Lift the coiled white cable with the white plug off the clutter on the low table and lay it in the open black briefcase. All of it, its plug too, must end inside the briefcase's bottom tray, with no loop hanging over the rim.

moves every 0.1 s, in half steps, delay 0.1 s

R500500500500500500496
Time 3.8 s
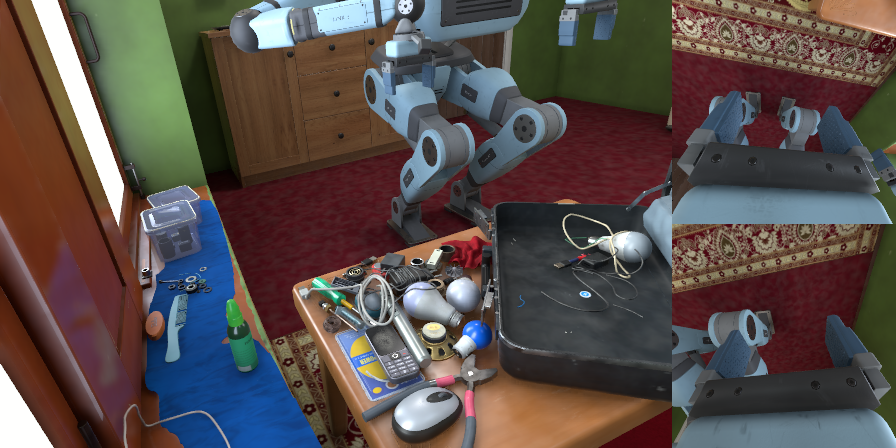C527 R542553515500600500407500462094e447511546 L640536510500600500407500463094e726502560

R497504489497502500500
R490508469494506500492
R483514445493512499500
R473520423489518500492
R470524409487520502500
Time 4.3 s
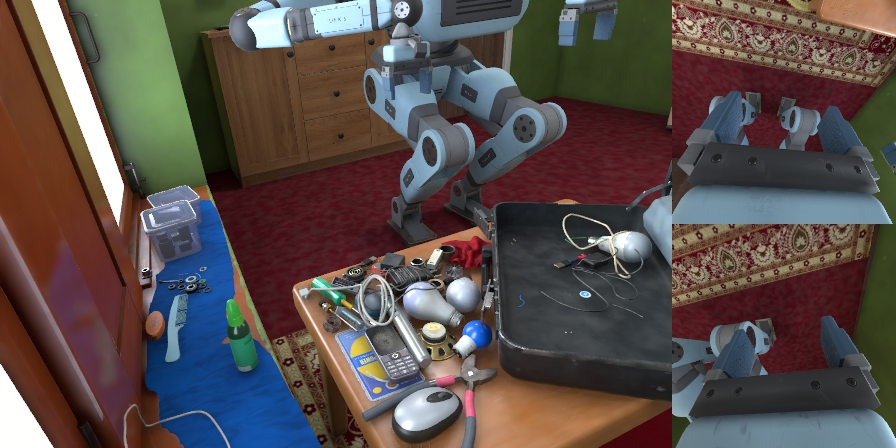C527 R539555506500600495405499469075e446511546 L640536510500600500407500463094e726502560

R468526402486522500492
R467528401484522499500
R467526401483522501492
R465526399485522502500
R467526398485522502492
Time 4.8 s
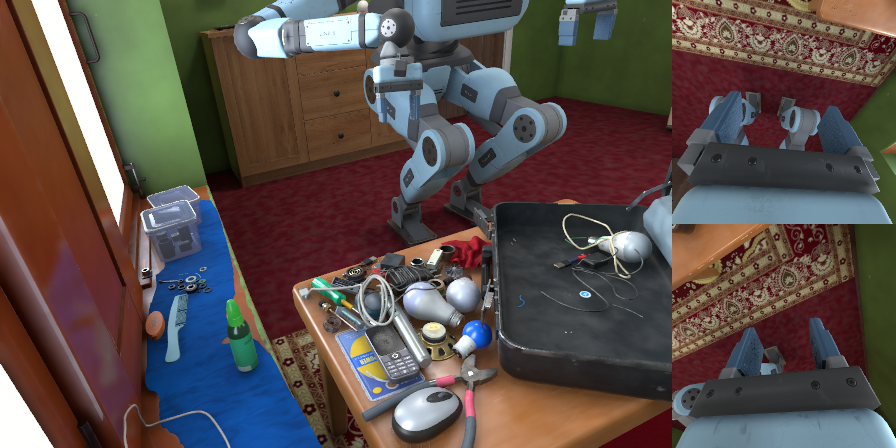C527 R530562479497598482401495490059e448515545 L640536510500600500407500463094e726502560

R468526399483524501500
R467526401483524501492
R465526399483522501500
R468526399483522501492
R468526399485522502500
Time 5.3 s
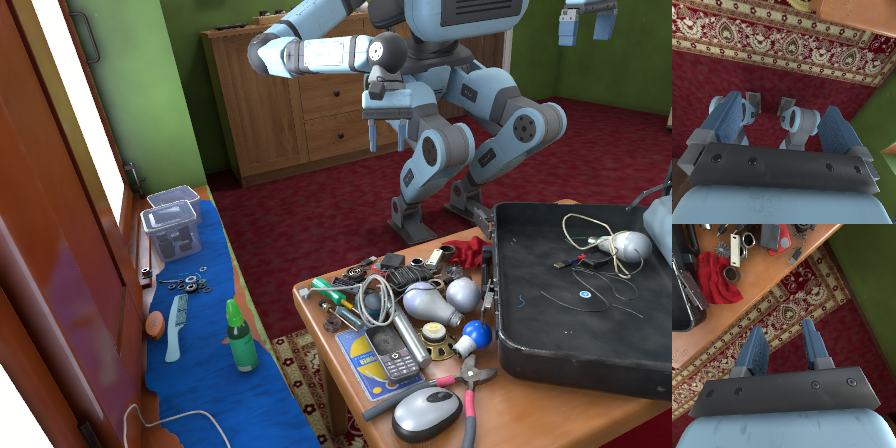C527 R520570451491595470401495513035e456526540 L640536510500600500407500463094e726502560

R465526399485522502492
R467526401484522499500
R467526401483522501491
R468532402483522501500
R470540406483522501500
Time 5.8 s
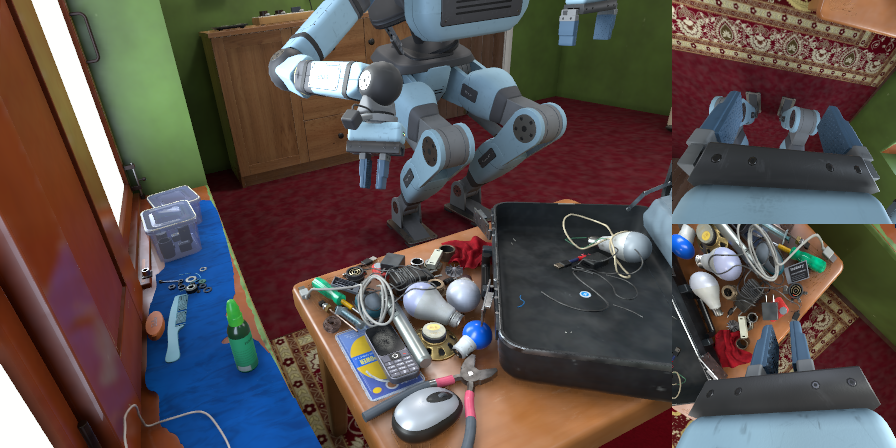C527 R510577423483590459406497534018e469535531 L640536510500600500407500463094e726502560

R473546417487518502500
R478550427
R481554436497502500500
R484560444
R489552457
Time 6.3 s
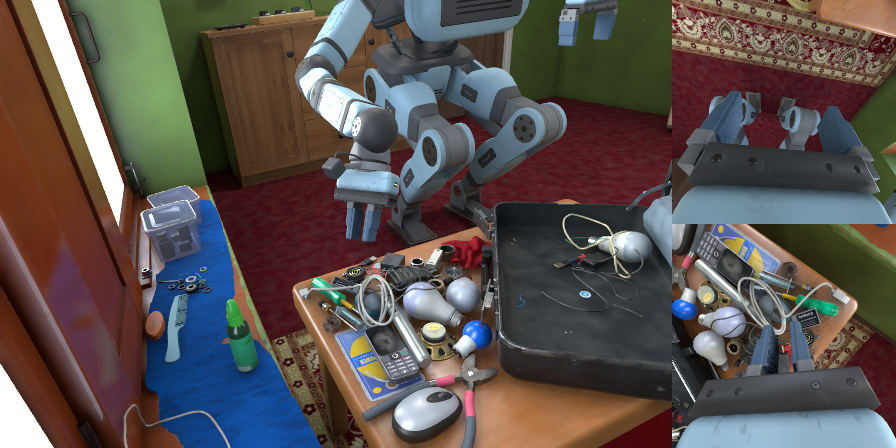C527 R503592403478587456410500544018e486540520 L640536510500600500407500463094e726502560

R493538469
R495520482
R500508494
hold
hold
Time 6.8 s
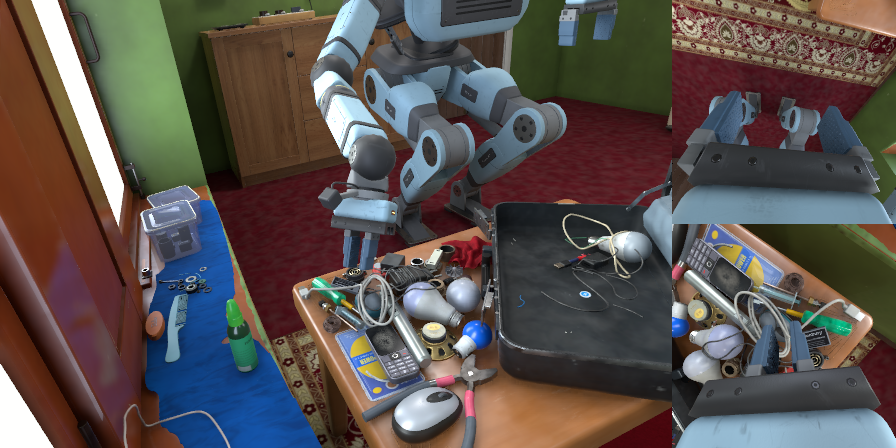C527 R501599397478587455410500544018e496540515 L640536510500600500407500463094e726502560

R500502500
R503514500
R506528503
R504532501
R503532500
R503528500
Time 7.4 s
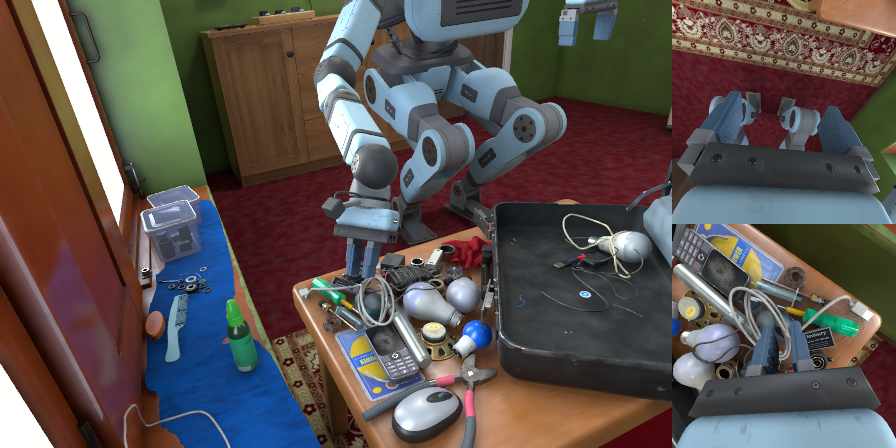C527 R502604397478587455410500544018e498542514 L640536510500600500407500463094e726502560

R500524503
R500514500
hold
hold
R499500501500500500496
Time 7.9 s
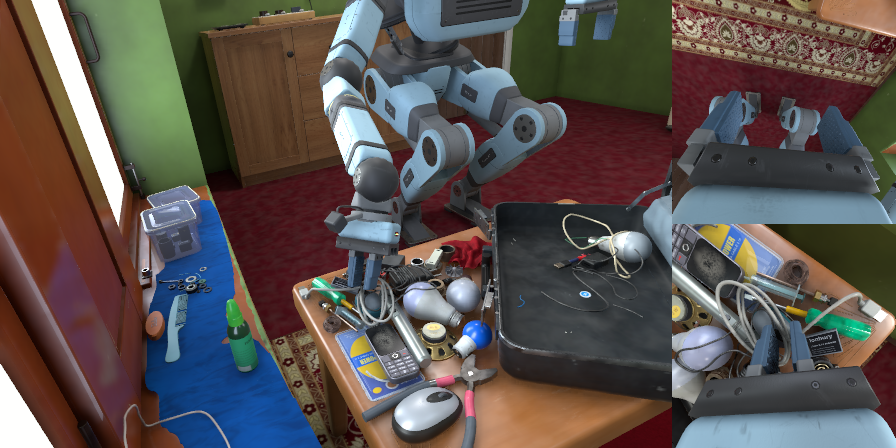C527 R502609397478587455410500544018e501542514 L640536510500600500407500463094e726502560

hold
hold
R503500500500500500496
hold
R500500500500500500497
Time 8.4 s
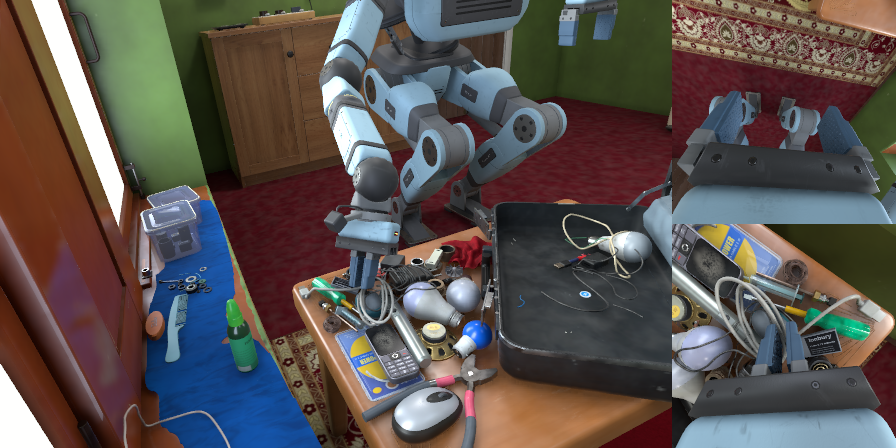C527 R502609397478587455410500544010e501543514 L640536510500600500407500463094e726502560

hold
R500502500500500500497
hold
hold
hold
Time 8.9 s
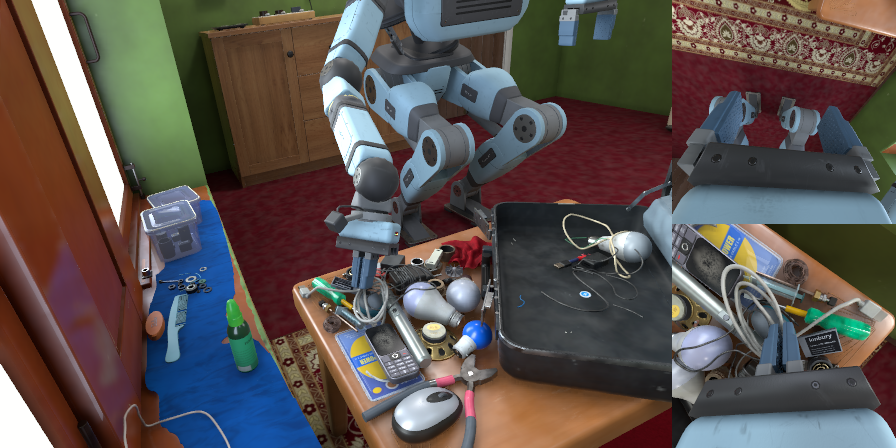C527 R502609397478587455410500544003e501543514 L640536510500600500407500463094e726502560

hold
R499482499500500500506
R497464500
R493452502500502497500e466486507
R486448503
R475444504
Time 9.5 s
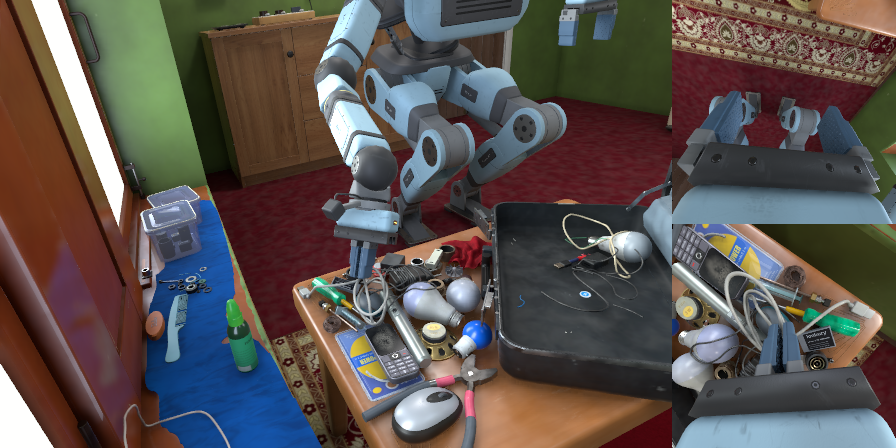C527 R502603397478587455410500544004e497541515 L640536510500600500407500463094e726502560

R466444504
R458444504
R459444506
R465438505
R473432502
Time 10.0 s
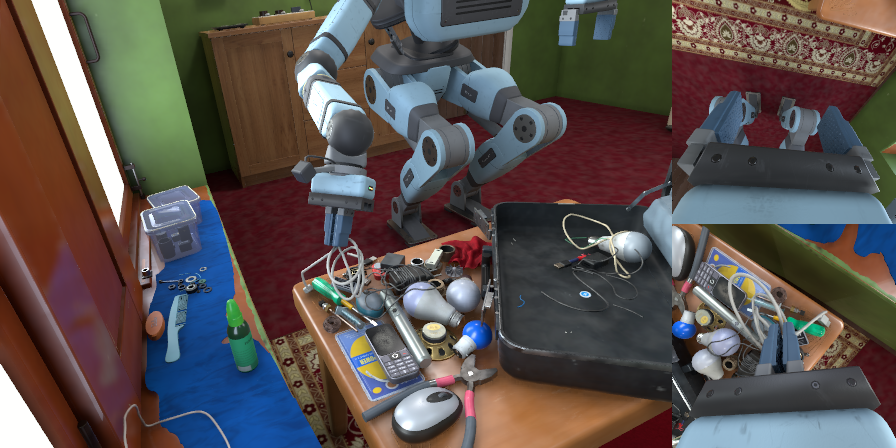C527 R492587399478587455410501544004e486536518 L640536510500600500407500463094e726502560

R486430500
R497432500
R503446500
R504466498
R501484499
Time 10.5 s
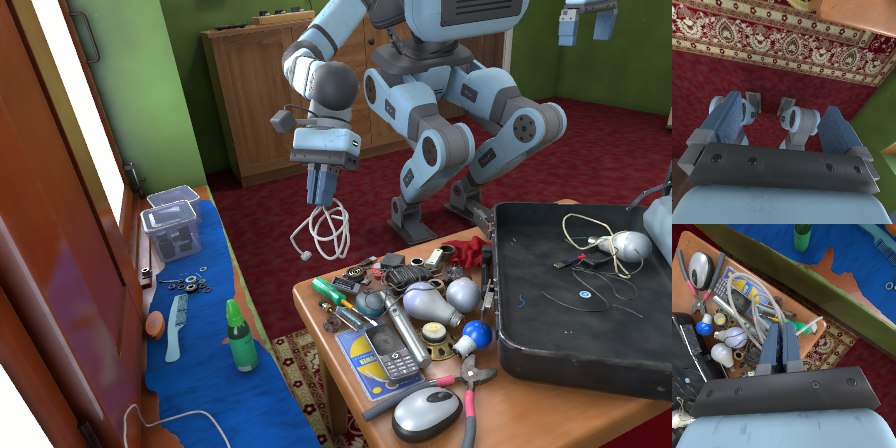C527 R489569399478587455410501544004e480531518 L640536510500600500407500463094e726502560

hold
hold
hold
hold
hold
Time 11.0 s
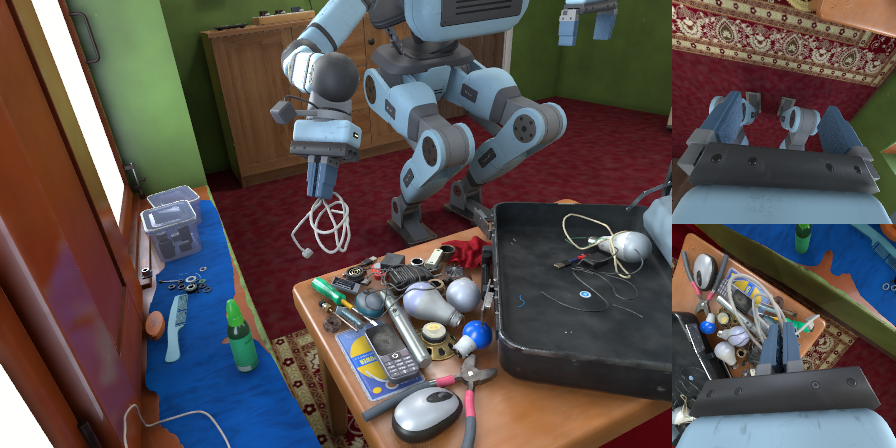C527 R489567399478587455410501545004e479530518 L640536510500600500407500463094e726502560

hold
hold
R518492495499496501500
R539484490496492502500
R563474485496486502500e515494487
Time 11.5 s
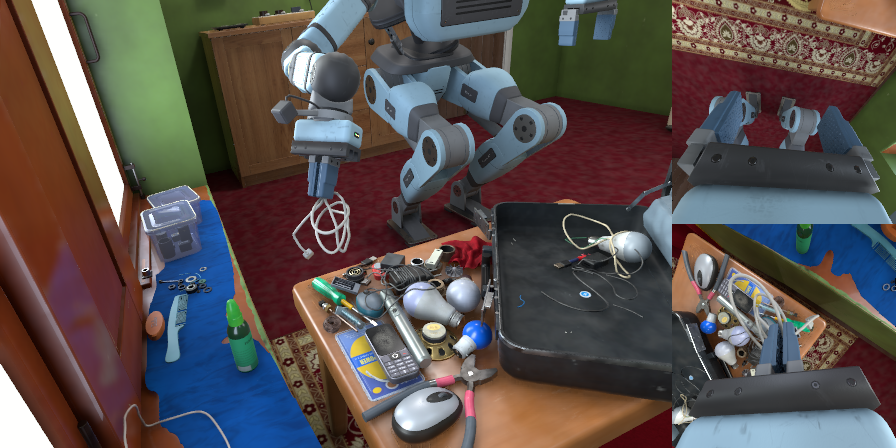C527 R491566399479587455410501543004e480530518 L640536510500600500407500463094e726502560

R580468482494482500500
R590466477493482502500
R597470476492480500500
R600474475492480500500
R600480475493480502500
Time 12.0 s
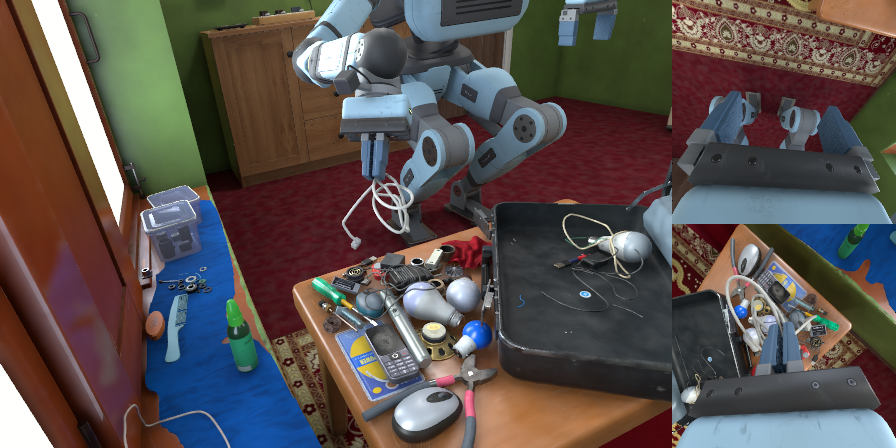C527 R513558393486583446404502528004e488530512 L640536510500600500407500463094e726502560

R602488475493480502500
R602492475492480500500
R602496475492480500500
R602498475492480500500
R602500475493480502500e559492478
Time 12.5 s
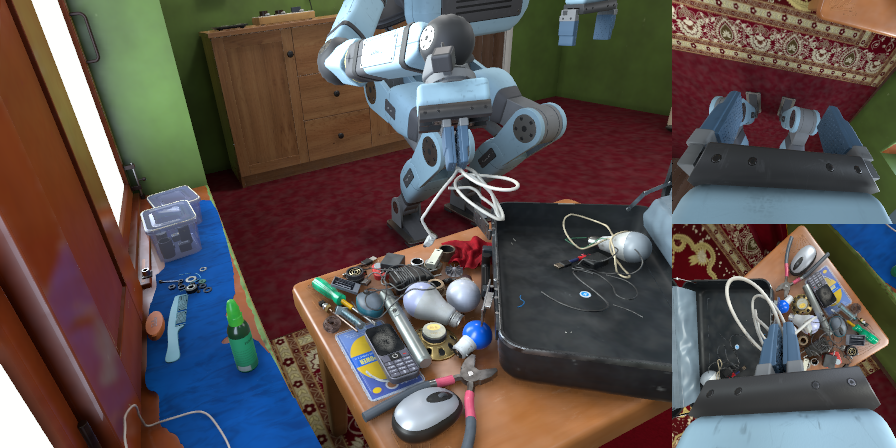C527 R541555386496579439400502509004e503531505 L640536510500600500407500463094e726502560

R601500477493480502500
R604498477492480500500
R603502478492480500500
R594518478493480502500
R581536480493480502500
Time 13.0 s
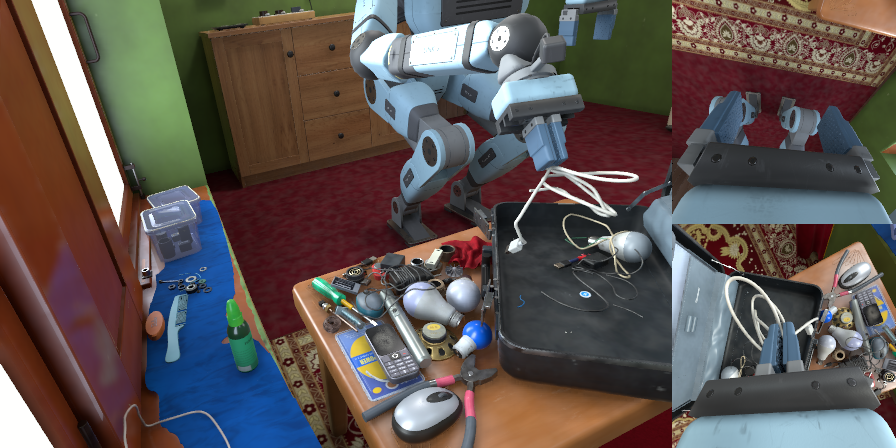C527 R570555379507574434401501490004e522528499 L640536510500600500407500463094e726502560

R555558488494488500500
R528576496
R510586498
R501586501
R500578508
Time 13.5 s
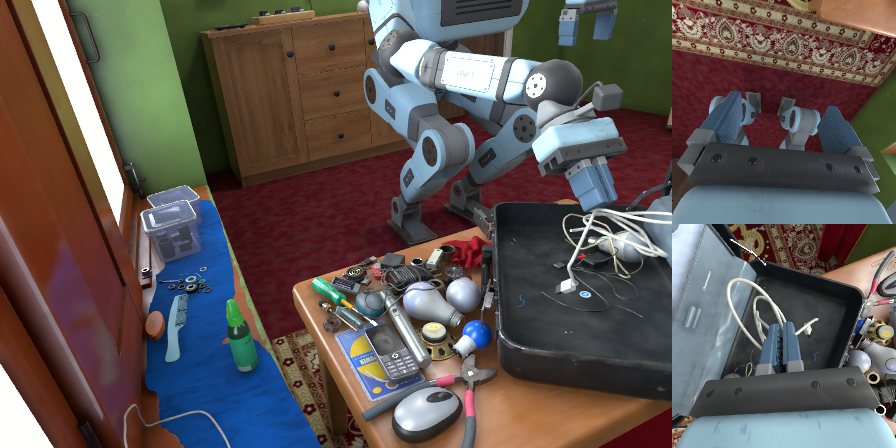C527 R584572376513572432402500481004e537530499 L640536510500600500407500463094e726502560

R502572515
R505568521
R507566525
R507562525
R505562524
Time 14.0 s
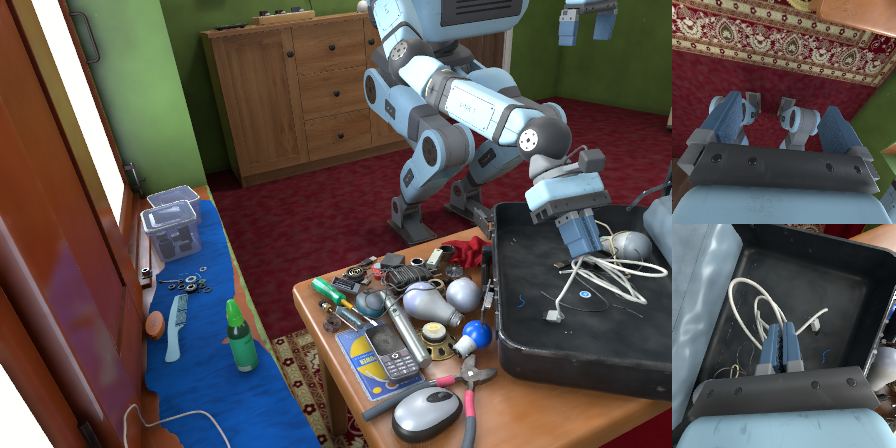C527 R585592380513572432402500481004e542536502 L640536510500600500407500463094e726502560

R505556521
R506548517
R503538511
R502530507
R502516504
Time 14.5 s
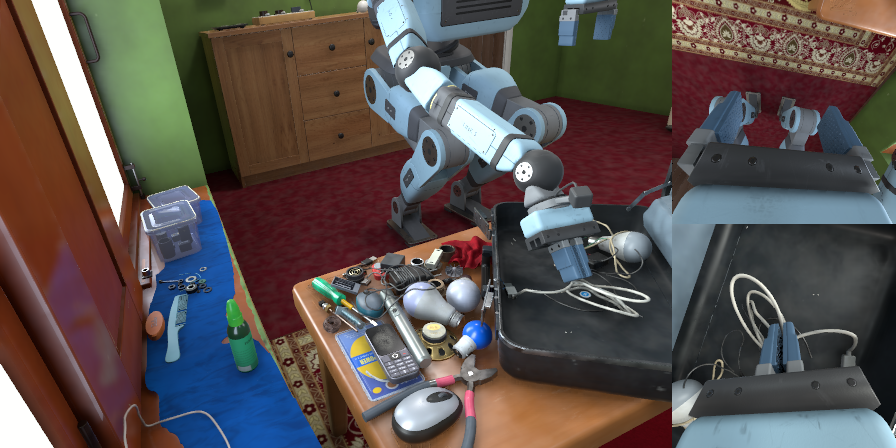C527 R586607386513572432402500481004e546540505 L640536510500600500407500463094e726502560

R501504501
hold
hold
R500500500500500500520
hold
hold
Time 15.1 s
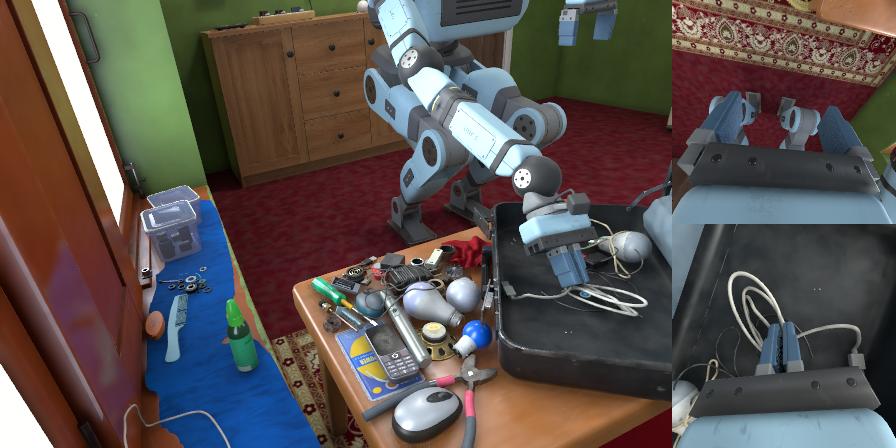C527 R586609386513572432402500481004e547540505 L640536510500600500407500463094e726502560

hold
hold
hold
R500496500
R500484500
R500468500e466504498
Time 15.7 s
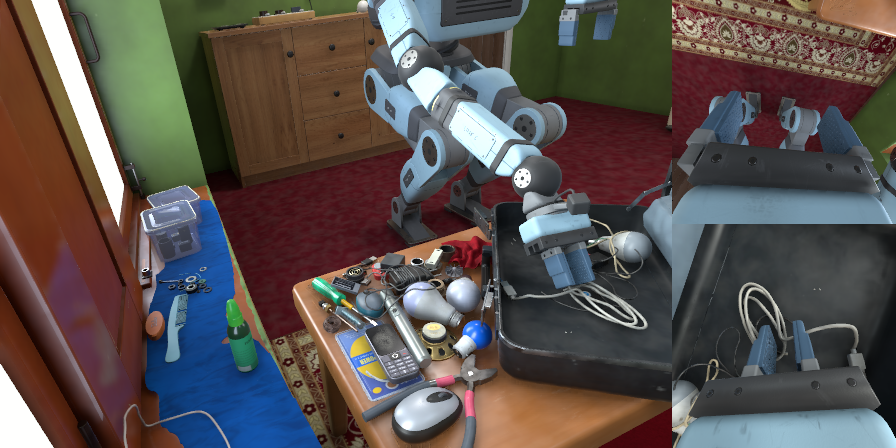C527 R586609386513572432402500481024e547540505 L640536510500600500407500463094e726502560

R500452500
R500442503500500500512
R500436508
R499432513500500500540
R498428523
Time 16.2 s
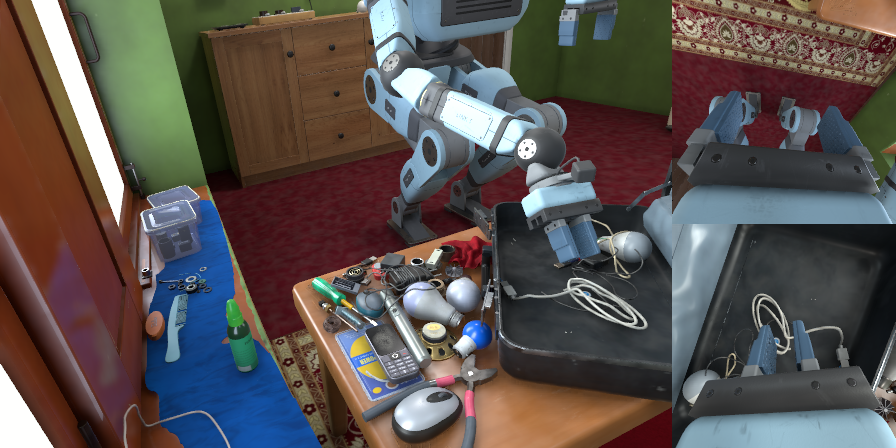C527 R586595387513572432402500481030e535542506 L640536510500600500407500463094e726502560

R497424533500500500534
R497428533
R498440528500500500509
R499456518e472492498
R499470513e480492498
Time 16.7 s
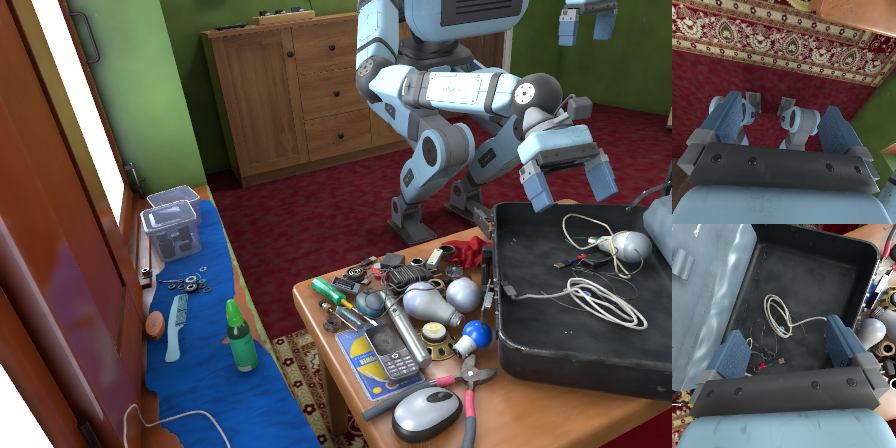C527 R586575395513572431402499481094e522543508 L640536510500600500407500463094e726502560

R499486507
hold
hold
hold
R493516496501512499496
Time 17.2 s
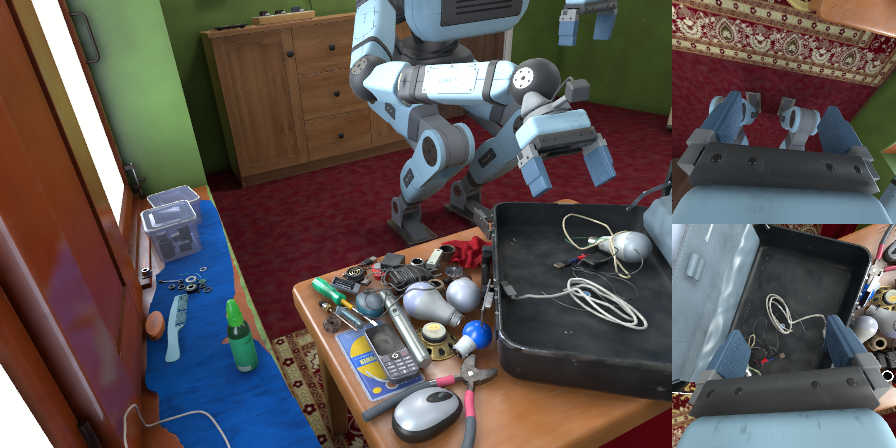C527 R585571397513572432402500481094e519542508 L640536510500600500407500463094e726502560

R484536493504524498500
R480548495506530497500
R477550495506534497496
R477552495504536498500
R479552494504536498496
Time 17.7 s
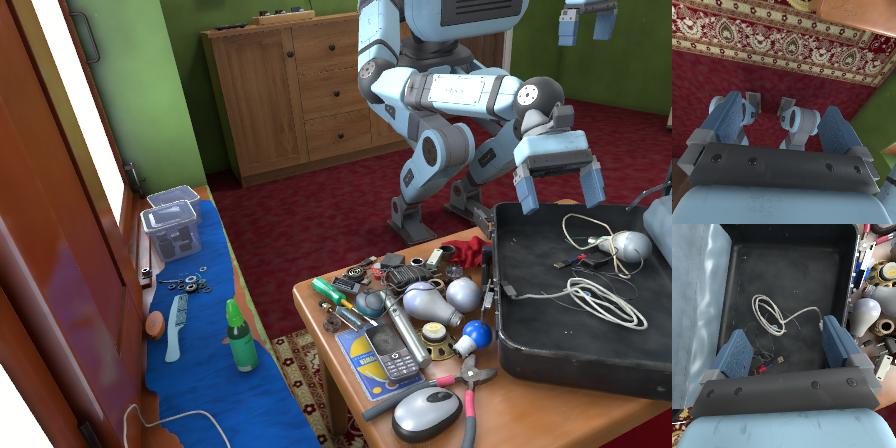C527 R581581395500574433400502503086e525545509 L640536510500600500407500463094e726502560

R480552495504536498500
R481552496503532497496
R486550498503522497500
R490546499501510499496
R493546499
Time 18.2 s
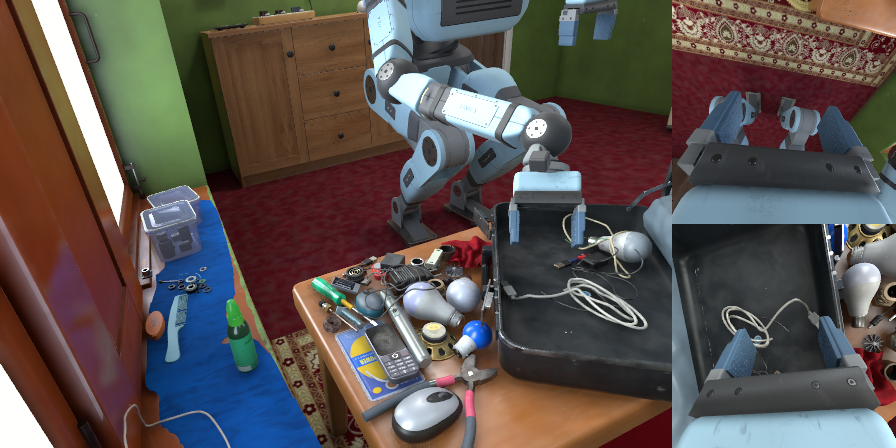C527 R576596394482577439406504533078e535546509 L640536510500600500407500463094e726502560

R493546499500500500496
R497540500
R500532500500500500496
R499520499
hold
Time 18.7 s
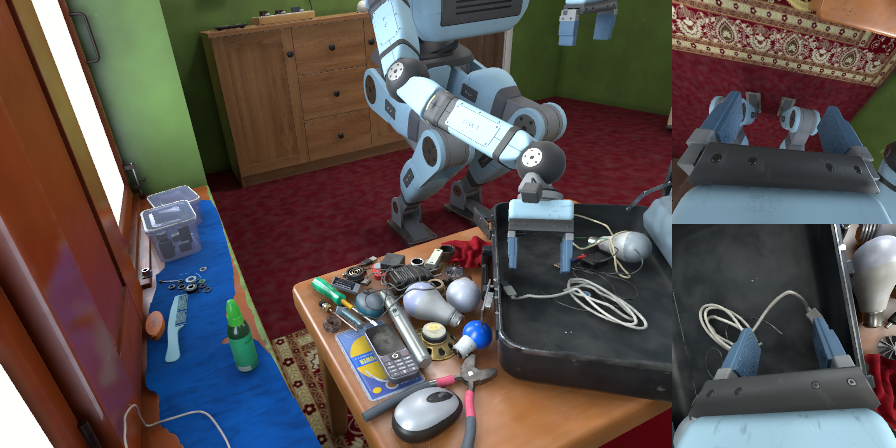C527 R575607394481577439406504534066e541546509 L640536510500600500407500463094e726502560

hold
hold
R496506504
R490510507500500500497
R489514506
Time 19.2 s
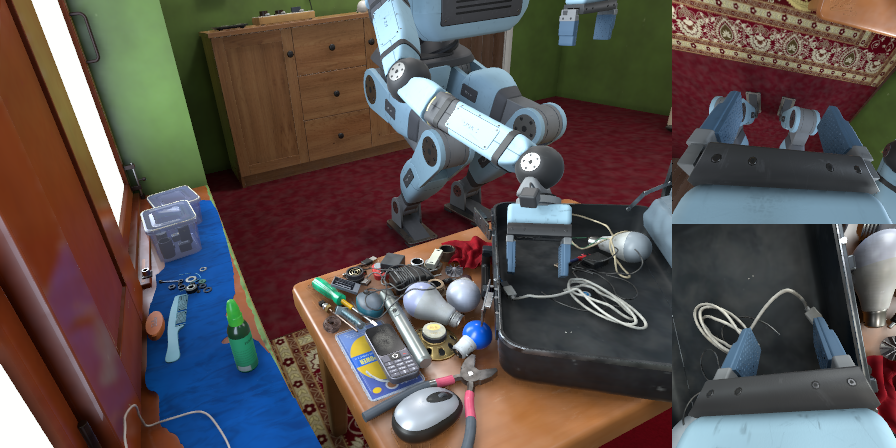C527 R574609395481577439406504534066e541546509 L640536510500600500407500463094e726502560

R492514503
R493512502
R496512502
R500508500
R503504500
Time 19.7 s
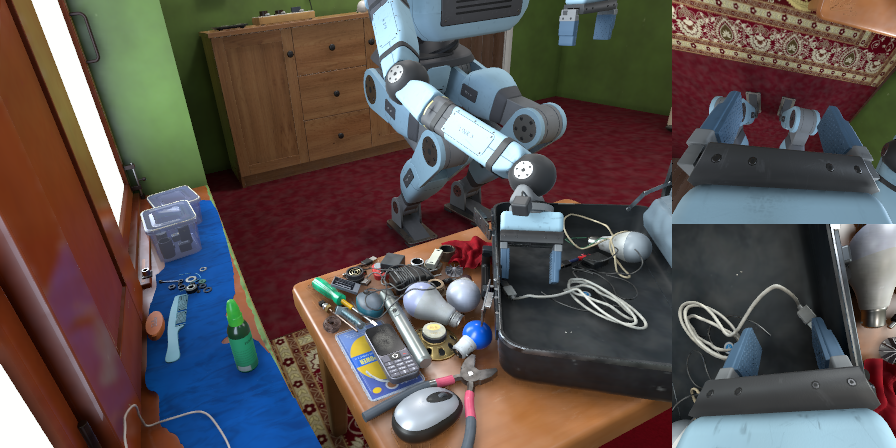C527 R572612395481577439406504534063e540547510 L640536510500600500407500463094e726502560

R504504498
R508504497
R511504497
R511502497500500500496
R508500494
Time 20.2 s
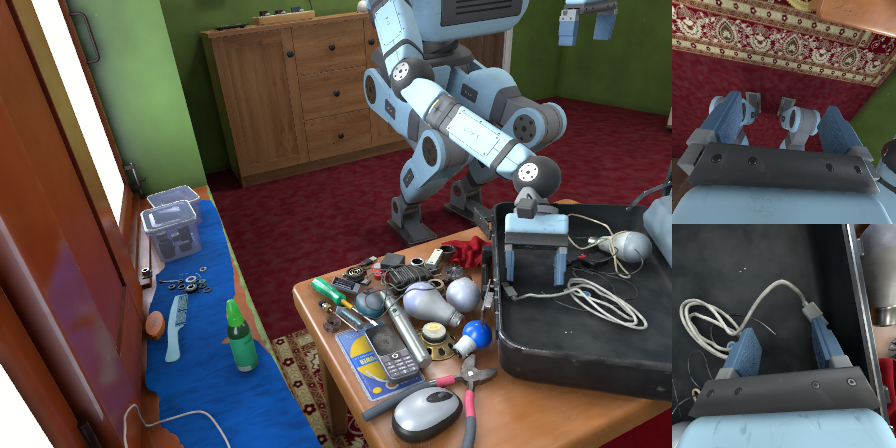C527 R574613395481577439406504534063e543546509 L640536510500600500407500463094e726502560

R507500493
R505500494500500500496
R503498494
R501490496
R501480499
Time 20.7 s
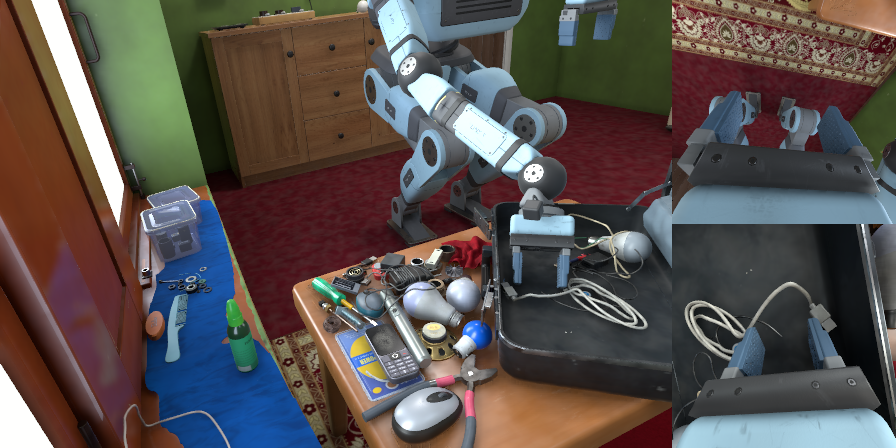C527 R576613393481577439406504534055e547543508 L640536510500600500407500463094e726502560

R500476500
R499476501
R501484501
R500494500
hold
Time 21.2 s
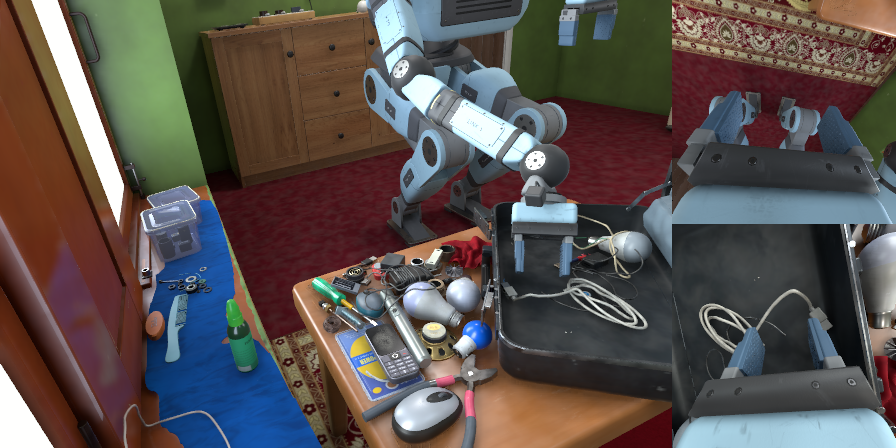C527 R576607393481577439406504534055e543545508 L640536510500600500407500463094e726502560

hold
R493506513
R490512526e462522514
R488518527
R491518522
R493520513
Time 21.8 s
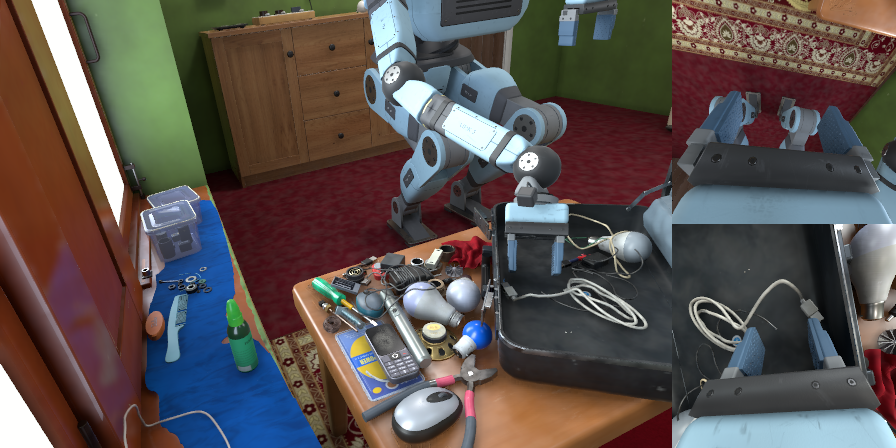C527 R574610397481577439406504534055e537548511 L640536510500600500407500463094e726502560

R496516504
R499512501
R500508497
R500504494
R497502492
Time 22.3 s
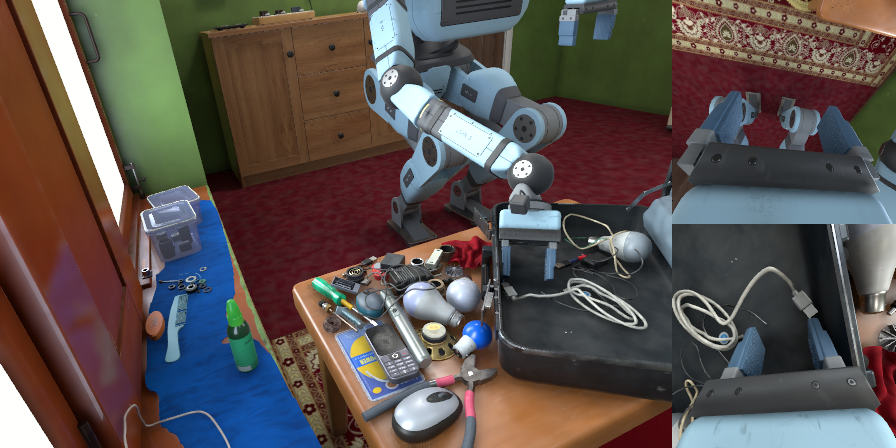C527 R573613399481577439406504534055e537550512 L640535510500600500407500463094e726502560

R497502489
R495502487
R497502489
R497500489
R500492494
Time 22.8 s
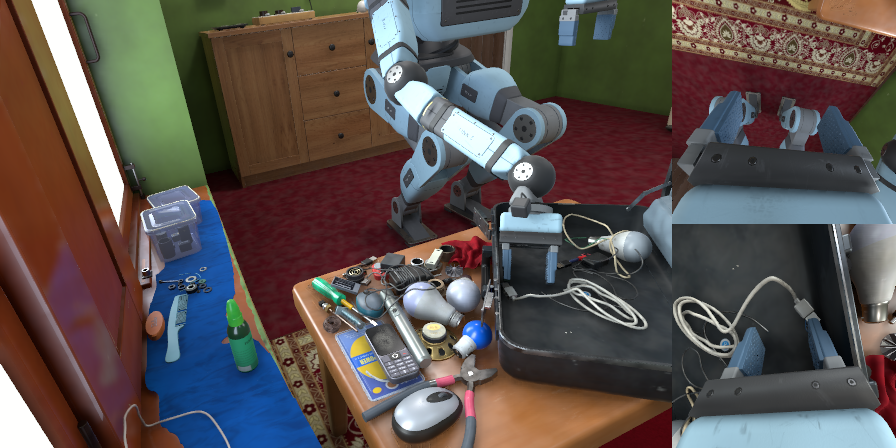C527 R572613396481577439406504534055e539547510 L640536510500600500407500463094e726502560

R504482498
R510474498
R511472497
R508480497
hold
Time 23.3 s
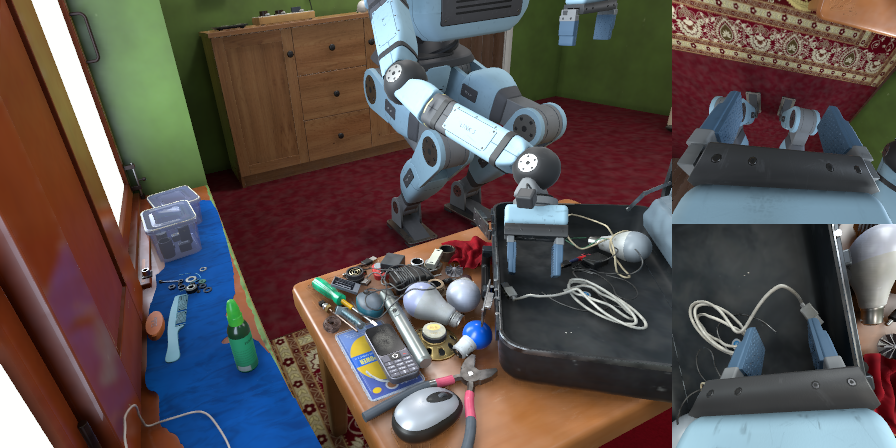C527 R574608395481577439406504534055e539547510 L640536510500600500407500463094e726502560

R500500500
hold
R500498500
R503484500
R504468501
R507452504
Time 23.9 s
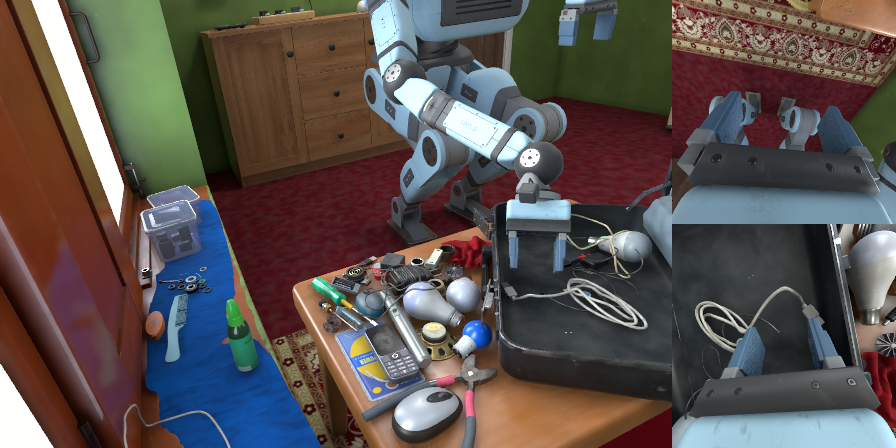C527 R574606395481577439406504534055e538547510 L640536510500600500407500463094e726502560

R509440505500500500503
R510434507
R512432511501500501520
R513428521e473496497
R515424528500500500513e469496498
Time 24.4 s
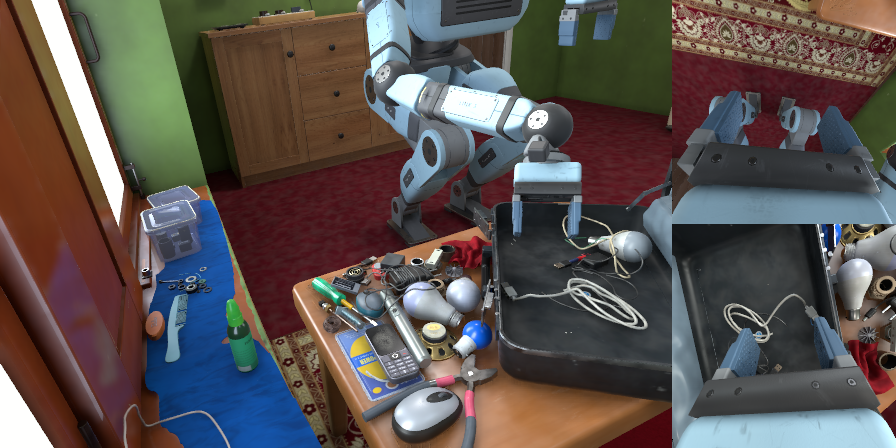C527 R577589397481577439406503534075e532547510 L640536510500600500407500463094e726502560

R515432528
R512442525500500500506
R509458520
R506472511
R503486506
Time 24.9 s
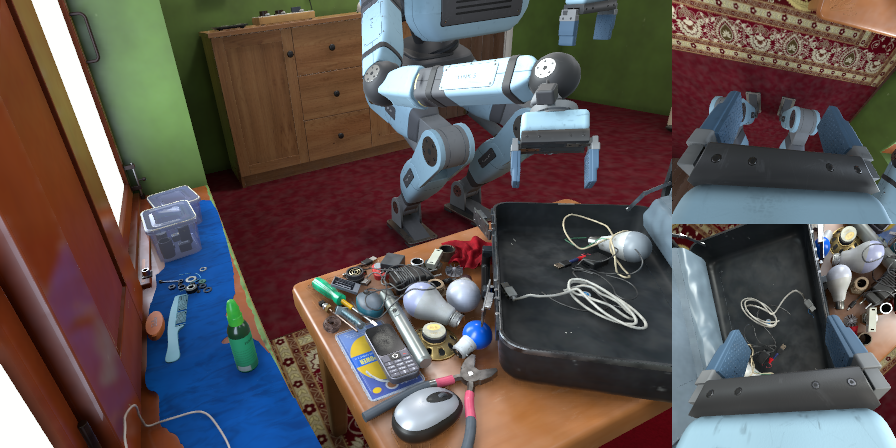C527 R581572404481577439406504534094e526546510 L640536510500600500407500463094e726502560

hold
hold
hold
hold
hold
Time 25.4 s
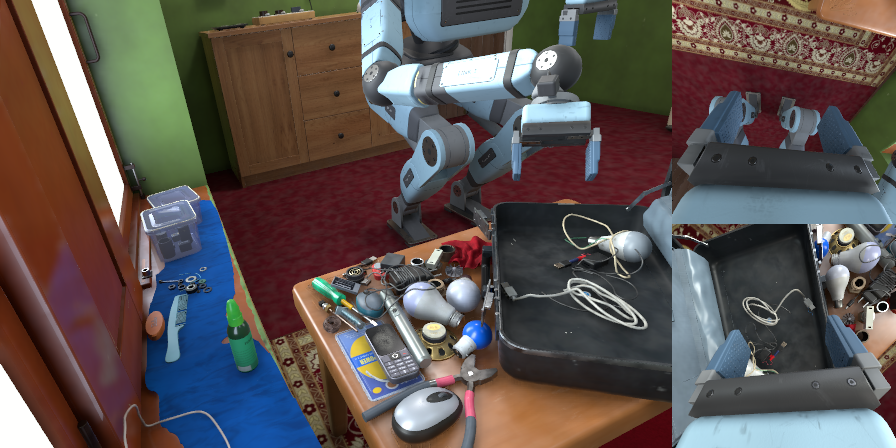C527 R581570405481577439406503534094e526546510 L640536510500600500407500463094e726502560

hold
hold
hold
hold
hold
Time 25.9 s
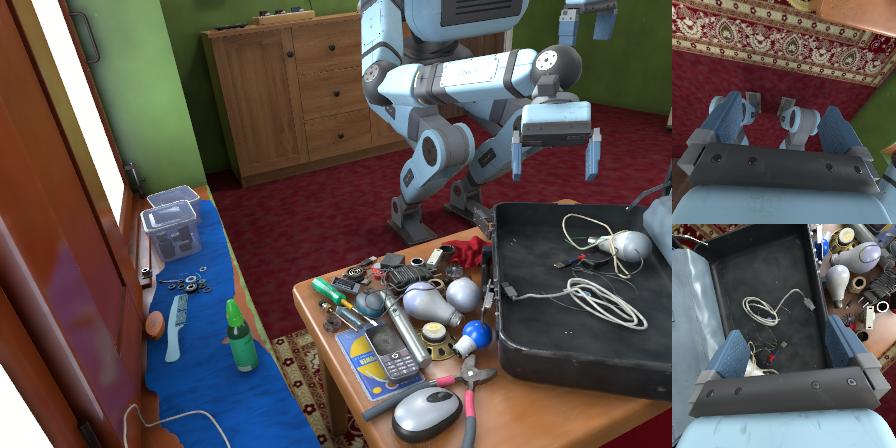C527 R581570405481577439406503534094e526546510 L640536510500600500407500463094e726502560

done
